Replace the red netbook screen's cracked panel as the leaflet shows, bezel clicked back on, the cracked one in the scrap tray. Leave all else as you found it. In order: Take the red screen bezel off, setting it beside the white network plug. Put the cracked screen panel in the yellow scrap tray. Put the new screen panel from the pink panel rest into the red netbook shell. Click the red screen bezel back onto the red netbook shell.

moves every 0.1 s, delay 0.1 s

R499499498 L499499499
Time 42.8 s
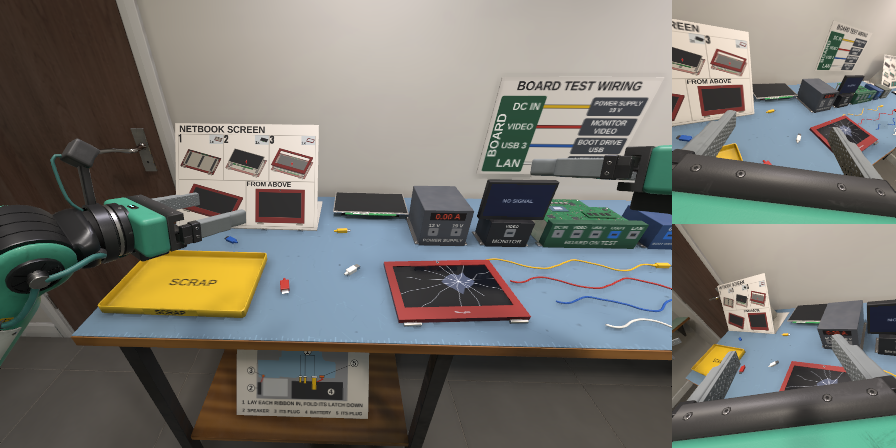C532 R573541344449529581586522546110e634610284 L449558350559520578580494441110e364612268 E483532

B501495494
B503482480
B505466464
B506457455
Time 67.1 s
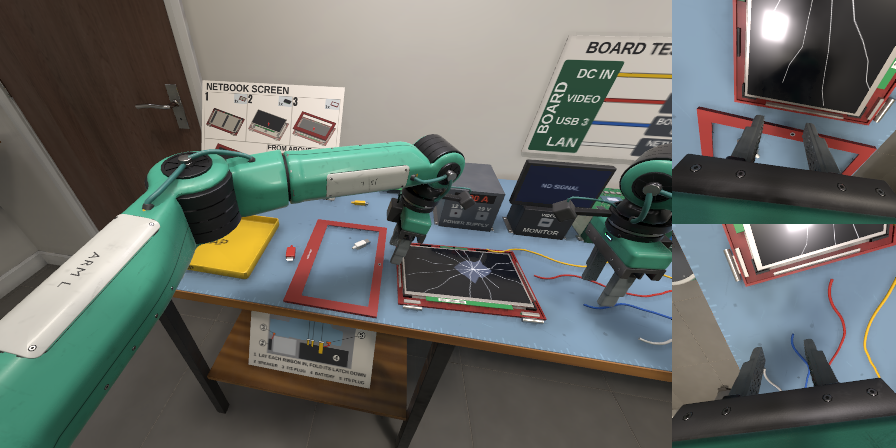C538 R607604328512599495521503598047e651571257 L527611360481598501486499401047e449555329 E500538

R490491507501496497500e496495514
R492492505501497497500e496496512
R493492504501498497500e497496510
R494493503501498497500e497496509
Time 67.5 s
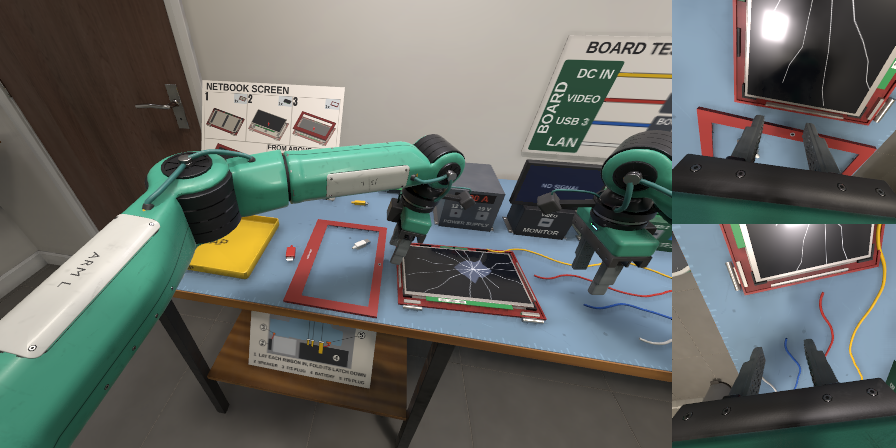C538 R604601331516599496516501599047e650569262 L527611360481598501486499401047e449554329 E500538

R496494502e496497509
R497496501500499499500e498498506 Le503498500
R498497500
hold
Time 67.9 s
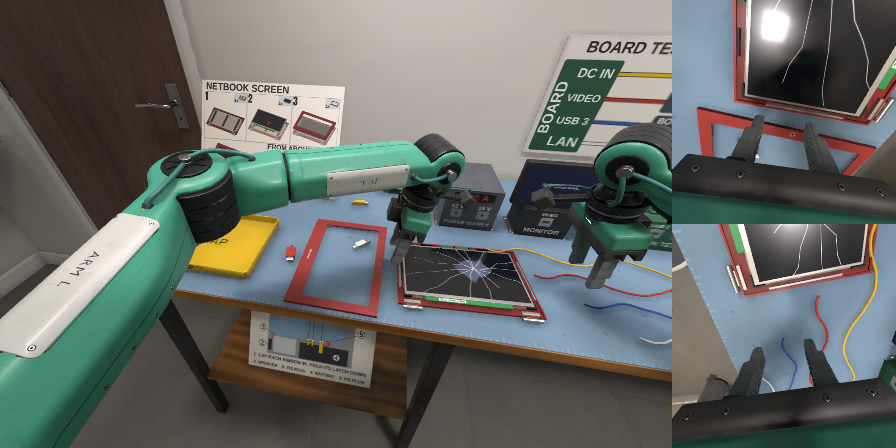C538 R603599332518598496515501599047e649568264 L527611360481598501486499401047e449554329 E500538

hold
hold
R490508508e496498510
R482517516500500499500e491499521
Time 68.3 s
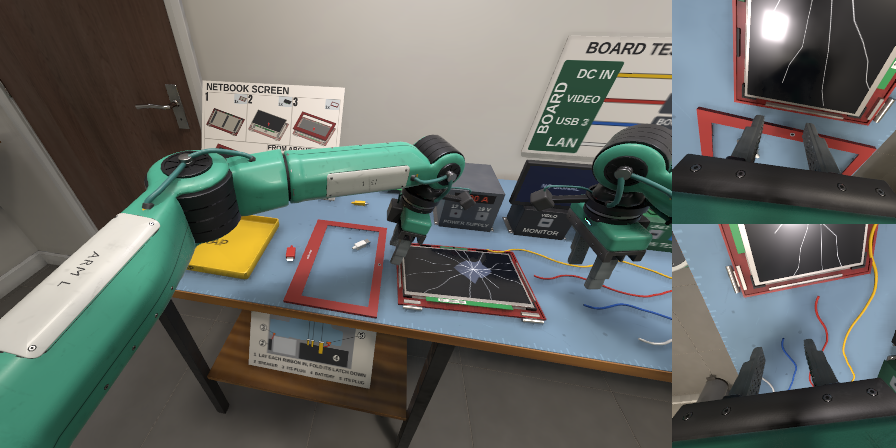C538 R602601333518598497515501599047e648568265 L527611360481598501486499401047e449554329 E500538

R478522519e489504524
R480520516e490508520
R485518510
R490516504501500500500
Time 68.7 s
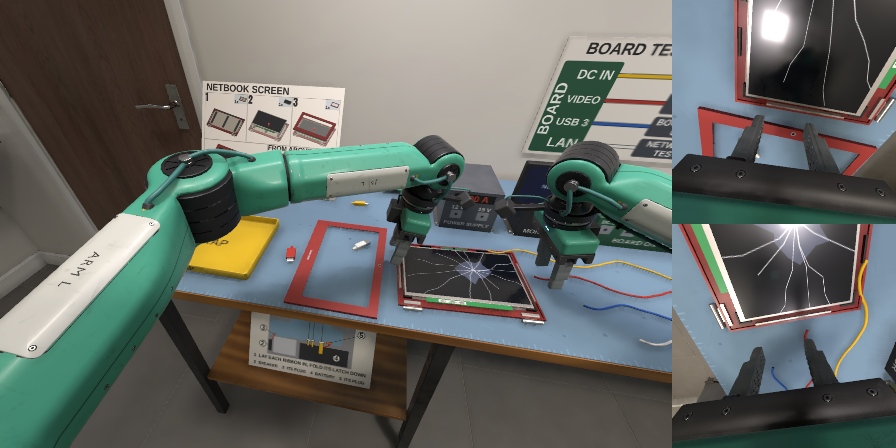C538 R594610340519598496515501599047e645570273 L528612360481598501486499401047e449554329 E500538

R494510501
hold
hold
hold
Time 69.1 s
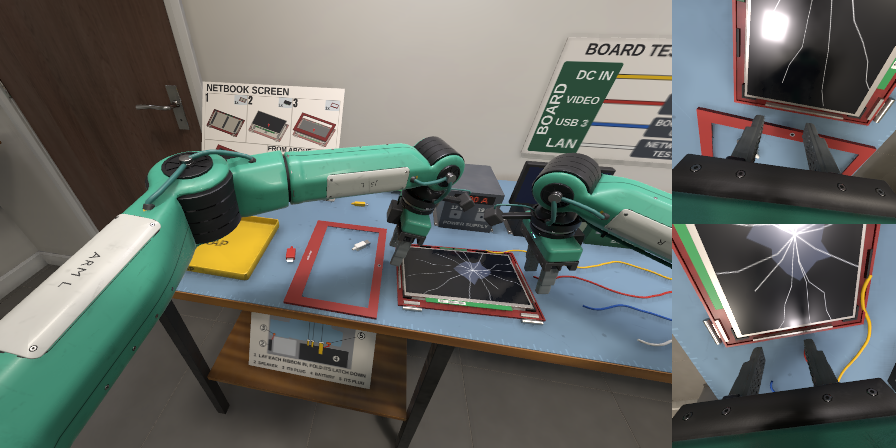C538 R593613341519598497515500599047e644571274 L528612360481598501486499401047e449554329 E500538

hold
R498505499499500496500 L502506498501501504500
R497511498499500493500e494499511 L504512496501501507500
R497512499499500495500e496496508 L504512496501501505500
R498507499e497496505 L501507498
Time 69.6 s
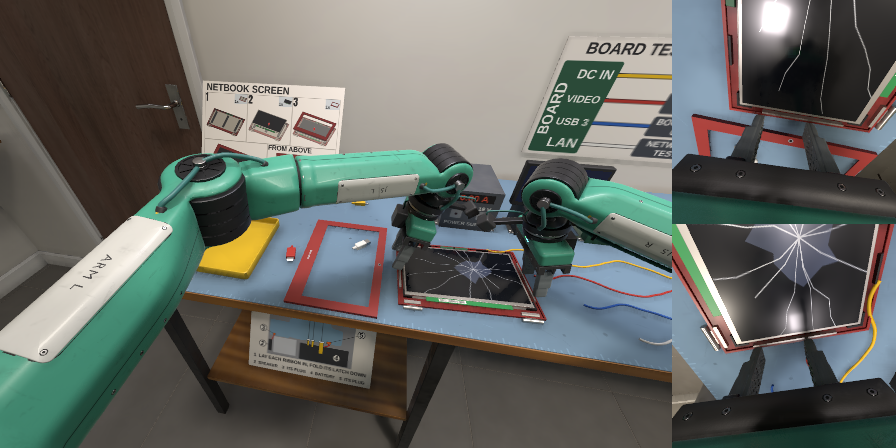C538 R592615341525597495515501599047e643569277 L529614359475597502485499401047e454555328 E500538

R496502499e498497503 L502502498
R494501499 L503501498
R494501500 L505501498
R494500500500500501500 L505500499500500499500
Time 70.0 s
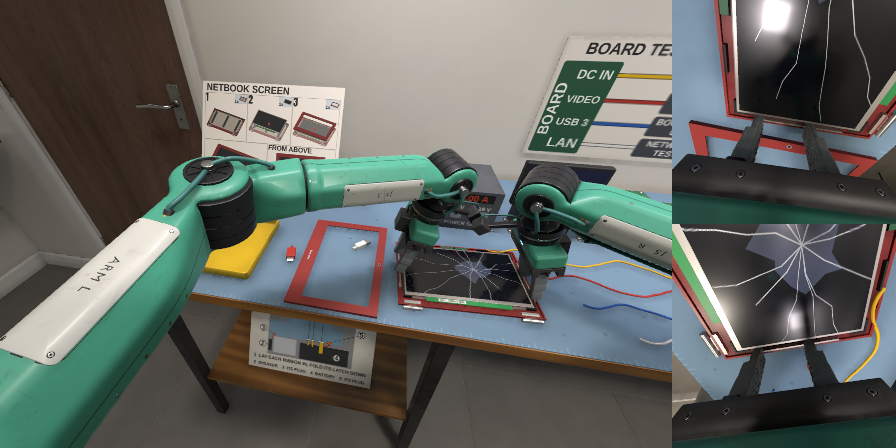C538 R592617341526597495515501599047e643569278 L530616359475597503485499401047e456556328 E500538

R494500500501500506500 L505500499499500494500
R494498500502500512500 L505499498498500488500
R494496500502499514500 L505496498498500486500
R494492500502499512500 L505492497498500487500
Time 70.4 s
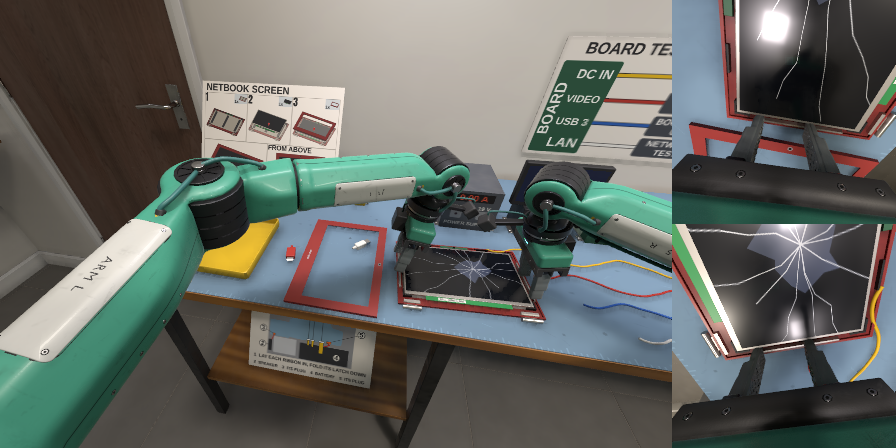C538 R591617341515599497515501599047e645569273 L530615359485599501485499401047e450557329 E500538

R494486500502500509500 L505486496499500490500
R493480500501499507500 L505481496499500492500
R494476500 L505477496
R494476500501499503500 L505477496
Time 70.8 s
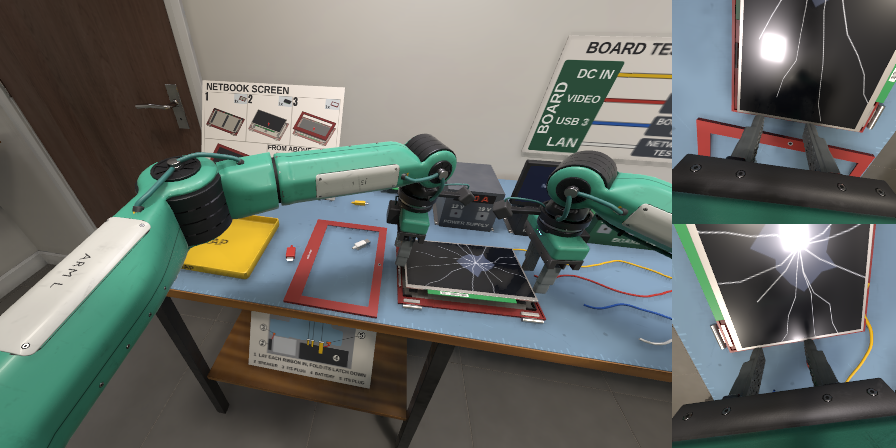C538 R591610341507600497515502599047e646568271 L530609359493600500484499401047e445555329 E500538

R494484500 L505483497
R493492500
hold
hold
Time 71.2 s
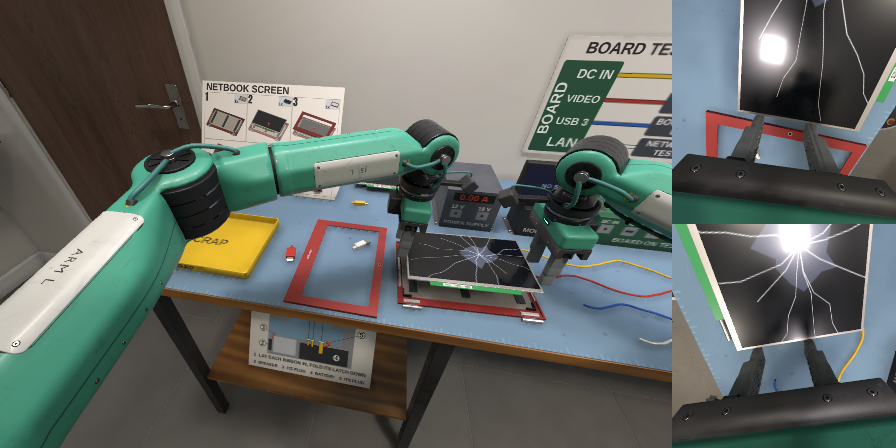C538 R591607341507600498516501599047e646567271 L530605359493600500484499401047e445553329 E500538

L505498496
R489497501 L500498497
R470497504501499502500 L482498501
R450497508 L462498505
R439497511501500502500 L451498508
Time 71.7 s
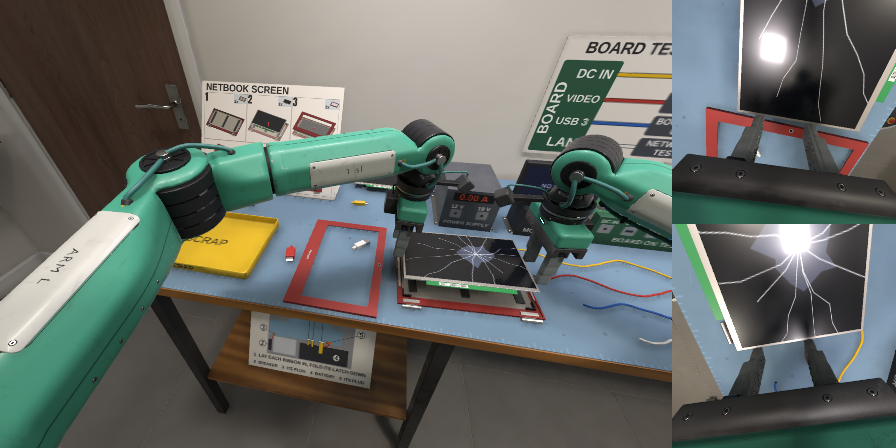C538 R585607342506600498516501599047e641567279 L524605361493600500484499401047e436553330 E500538

R438497510e470500542 L450498508
R440497509 L452497507499500498500
R440496509e465497540 L452497507
R440497510501500502500e465489538 L452498507499500498500
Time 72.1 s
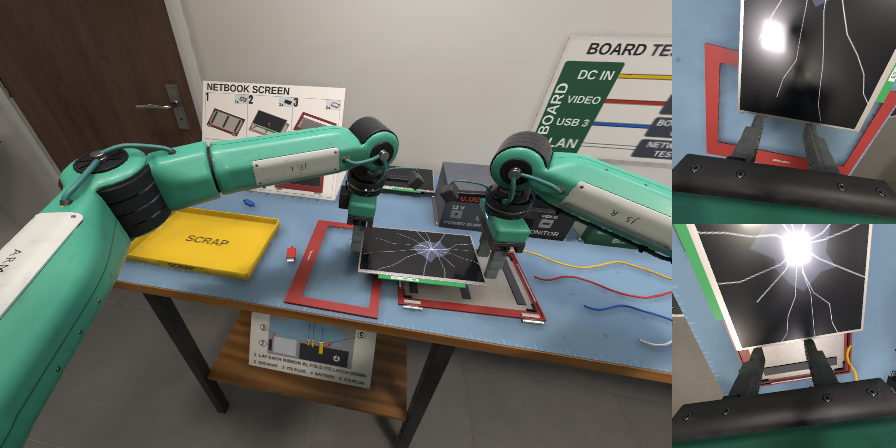C538 R563607346507600498517501599047e631567294 L502606365493600500483499401047e417554329 E500538

R439497510e463487536 L451498508
R439497510 L451498508500501498500
R439496510501500503500 L452496508
R440497509 L452498507
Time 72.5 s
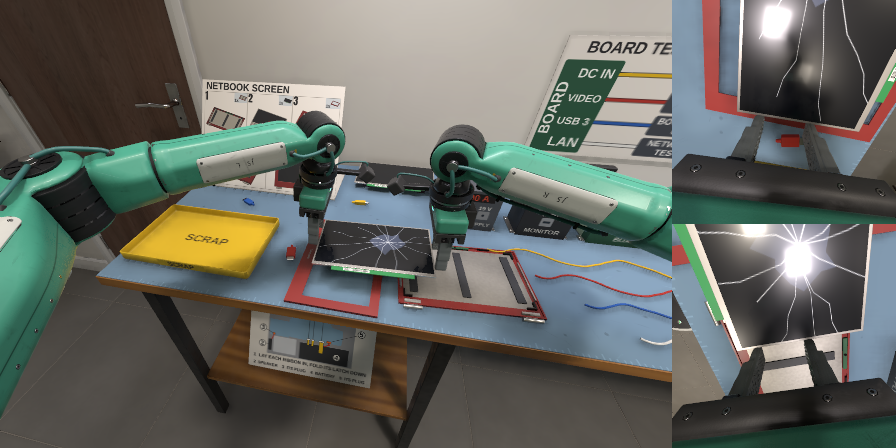C538 R541606351508600497518501598047e615563308 L480605370493600501482500402047e400554325 E500538

R439497510 L451498507
R440497510502500503500 L452498508499500497500
R440497509 L452497508
R440497509 L453497507499501498500
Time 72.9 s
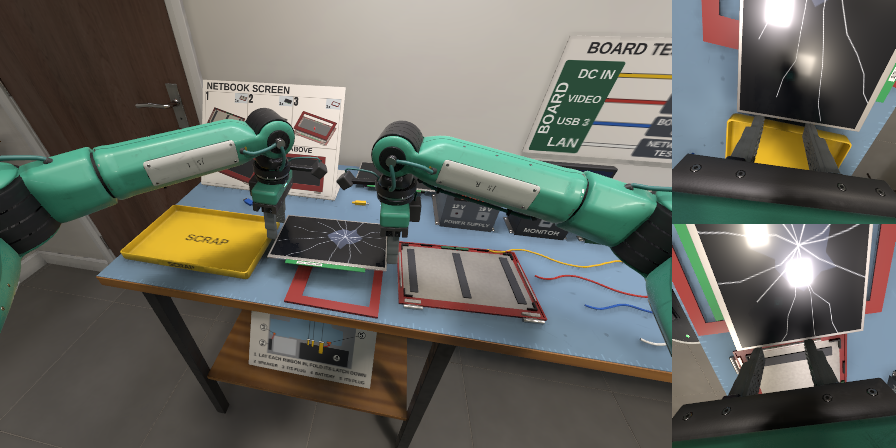C538 R519606355507600498518501598047e597562319 L458605375494600501482500402047e385555318 E500538

R440497509501500502500 L452497507
R440497510 L453498508
R440497510501500503500 L452498508e479501486
R440497509 L453497508e481499486
